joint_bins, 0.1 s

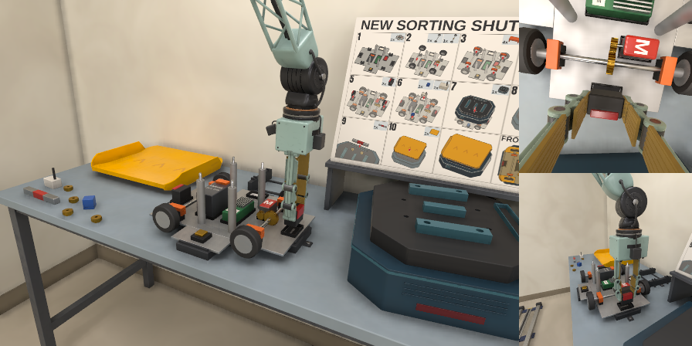R joints 13 51 91 0 38 77, 863 -194 102, 0 0 -100, 100 0 0, 55. Torso joints 167. Base. Camera 52 -495 510, 84 42 -34, 46 -89 3

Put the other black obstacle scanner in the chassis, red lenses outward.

128 128 128 128 128 128 62 128 128 128 128
